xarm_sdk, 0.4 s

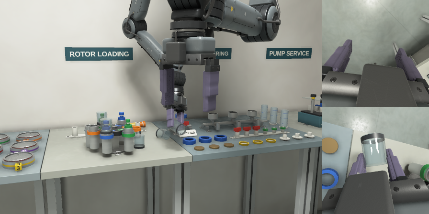R 78 -107 107, 39 32 -86, 92 -11 37, 45. L 505 294 301, 0 0 -100, 0 -100 0, 94. Base. Camera 957 655 394, -71 -68 -18, -69 72 0
right.set_servo_cartesian([78.0, -106.8, 107.4, 156.8, -19.9, 91.4])
right.set_gripper_position(405)
left.set_servo_cartesian([504.9, 294.5, 300.8, -180.0, 0.0, 0.0])
left.set_gripper_position(850)
base.move(0.0, 0.0, 0.0)

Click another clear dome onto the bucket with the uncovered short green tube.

right.set_servo_cartesian([85.4, -112.5, 143.1, 150.1, -9.3, 105.0])
right.set_gripper_position(304)
left.set_servo_cartesian([504.9, 294.4, 300.8, -180.0, 0.0, 0.0])
